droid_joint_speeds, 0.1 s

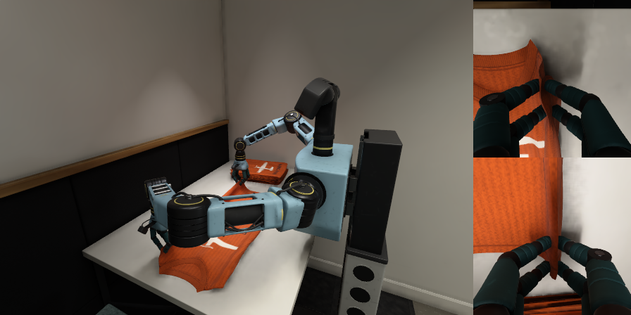R joints -55 136 36 90 118 -65 27, 516 -308 64, 0 0 -100, 100 0 0, 0, tips 19 -6 131, 19 10 131, -19 8 130, -19 -8 130. L joints 101 54 -108 91 -84 81 35, 514 291 62, 0 0 -100, 100 -1 0, 1, tips 18 -2 128, 19 -19 129, -19 -11 128, -19 6 127. Torso joints 610. Base. Camera -46 777 606, 45 -84 -31, -88 -47 -3

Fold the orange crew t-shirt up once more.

[-0.26, 0.13, 0.06, -0.29, 0.05, 0.08, -0.11, 1.00, 0.000, 0.000, 0.000, 0.000, 0.000, 0.000, 0.000, 0.000, 0.000, 0.000, 0.000, 0.000, -0.15, -0.16, -0.01, -0.26, -0.01, -0.12, -0.09, 1.00, 0.000, 0.000, 0.000, 0.000, 0.000, 0.000, 0.000, 0.000, 0.000, 0.000, 0.000, 0.000, 0.000, 0.000, 0.000, 0.00]
